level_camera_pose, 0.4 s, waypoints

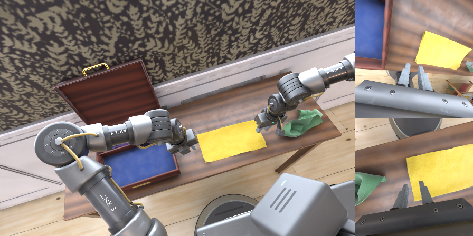R 265 830 384, -12 99 -3, -96 -12 -25, 28. L -57 748 280, 24 97 6, 93 -25 28, 20. Base. Camera 883, -13 86 49, 99 15 0
R566707346488599497404488475028 L486687320524597506593475528020 B500500500

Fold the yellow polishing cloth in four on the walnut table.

R566708346488599497403488480028 L485685321525597506593475528020
